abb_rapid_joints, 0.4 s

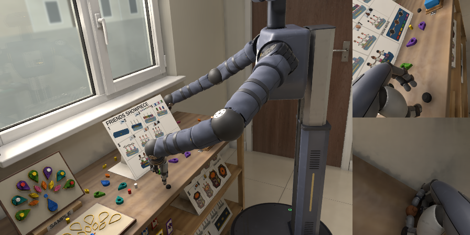R joints 53 24 -65 36 29 -43 60, 703 -355 735, 0 0 -100, 87 -50 0, 9, tips 17 30 105, 18 65 106, 6 43 72, -9 40 64, -21 39 58. L joints 54 55 -80 78 112 -48 -72, 514 279 787, 0 0 -100, -26 97 0, 32, tips 14 -23 125, 24 -71 125, 6 -70 125, -10 -40 66, -21 -39 60. Torso joints 733. Base. Camera 210 1237 1443, 21 -91 -36, -98 -19 -10
T_ROB_R: MoveAbsJ [53.1,24.2,-64.7,36.0,29.1,-43.3,59.7], vmax, fine, tool0;
T_ROB_R: g_MoveTo 9.3;
T_ROB_R: Set_thumb [17.4,29.9,105.2];
T_ROB_R: Set_index [17.7,64.8,106.3];
T_ROB_R: Set_middle [6.4,43.4,71.8];
T_ROB_R: Set_ring [-9.5,40.1,63.7];
T_ROB_R: Set_little [-21.0,39.1,57.6];
T_ROB_L: MoveAbsJ [53.6,54.8,-80.2,77.7,112.3,-47.7,-72.4], vmax, fine, tool0;
T_ROB_L: g_MoveTo 32.5;
T_ROB_L: Set_thumb [14.4,-23.3,124.7];
T_ROB_L: Set_index [24.2,-71.0,125.1];
T_ROB_L: Set_middle [6.3,-70.5,125.1];
T_ROB_L: Set_ring [-10.1,-40.2,65.8];
T_ROB_L: Set_little [-21.4,-39.4,59.7];
Set_torso [732.6];
Set_base [0.0,0.0,0.0];

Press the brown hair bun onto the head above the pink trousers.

T_ROB_R: MoveAbsJ [53.1,24.2,-64.7,35.8,29.1,-43.2,59.6], vmax, fine, tool0;
T_ROB_R: g_MoveTo 3.8;
T_ROB_R: Set_thumb [17.4,33.6,104.9];
T_ROB_R: Set_index [17.8,60.9,106.2];
T_ROB_R: Set_middle [6.4,43.5,67.1];
T_ROB_R: Set_ring [-9.9,40.1,59.4];
T_ROB_R: Set_little [-20.5,39.2,54.8];
T_ROB_L: MoveAbsJ [53.6,54.8,-80.2,77.6,112.3,-47.7,-72.4], vmax, fine, tool0;
T_ROB_L: g_MoveTo 32.6;
T_ROB_L: Set_thumb [14.5,-23.1,124.7];
T_ROB_L: Set_index [24.2,-71.1,125.1];
T_ROB_L: Set_middle [6.3,-70.4,125.1];
T_ROB_L: Set_ring [-10.1,-40.2,65.9];
T_ROB_L: Set_little [-20.7,-39.3,58.9];
